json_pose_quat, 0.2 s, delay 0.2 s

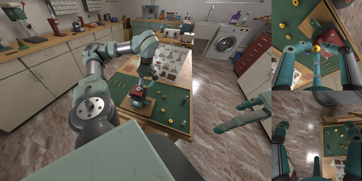R 383 -3 292, 0 0 -100, 0 100 0, 142, tips 0 -82 147, 71 41 147, -71 41 147. L 326 396 177, 0 0 -100, -91 -41 0, 29, tips 0 22 146, 20 -11 146, -19 -11 146. Base. Head 59 45. Camera 67 72 542, 37 61 -70, 85 -52 0
{"right": {"position": [0.383, -0.003, 0.292], "rotation": [0.002, -0.001, -1.000, 0.000], "gripper": 0.142, "thumb": [0.000, -0.082, 0.147], "index": [0.071, 0.041, 0.147], "middle": [-0.071, 0.041, 0.147]}, "left": {"position": [0.326, 0.396, 0.177], "rotation": [0.001, 0.839, -0.544, 0.000], "gripper": 0.029, "thumb": [0.000, 0.022, 0.146], "index": [0.020, -0.011, 0.146], "middle": [-0.019, -0.011, 0.146]}, "base": [0.000, 0.000, 0.000], "head": [1.022, 0.779]}

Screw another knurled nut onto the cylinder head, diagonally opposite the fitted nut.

{"right": {"position": [0.383, -0.002, 0.292]}, "left": {"position": [0.326, 0.397, 0.189], "rotation": [0.002, 0.839, -0.544, 0.000]}}
